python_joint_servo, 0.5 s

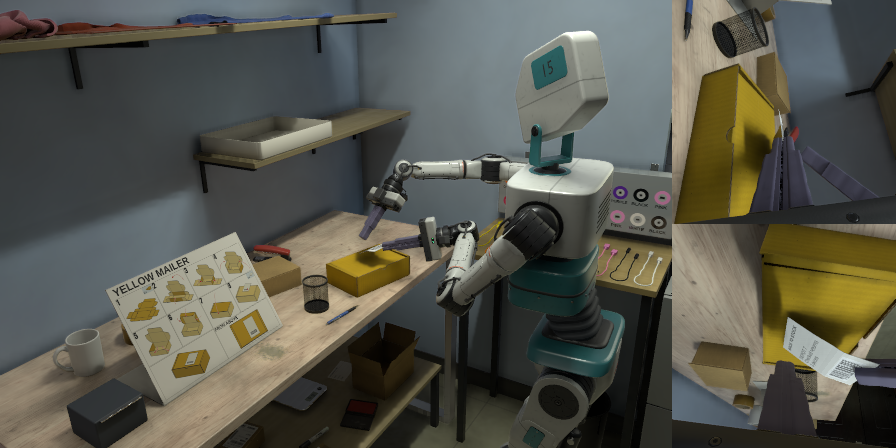R joints 83 26 -81 60 -67 58 -47, 654 -40 141, 22 67 -71, -95 31 0, 0. L joints 39 -9 -70 87 -46 -101 -21, 559 -19 128, 92 34 -20, 23 -3 97, 0. Torso joints 381. Base. Camera -276 1493 850, 53 -78 -35, -84 -54 -5
right.servo_j([1.455, 0.461, -1.413, 1.052, -1.169, 1.019, -0.820])
right.gripper.move(0.000)
left.servo_j([0.679, -0.151, -1.221, 1.514, -0.797, -1.755, -0.366])
left.gripper.move(0.000)
torso.move(0.381)
base.move(0.000, 0.000, 0.000)

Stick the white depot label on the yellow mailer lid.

right.servo_j([1.454, 0.462, -1.412, 1.053, -1.168, 1.019, -0.821])
left.servo_j([0.680, -0.157, -1.223, 1.505, -0.793, -1.747, -0.361])
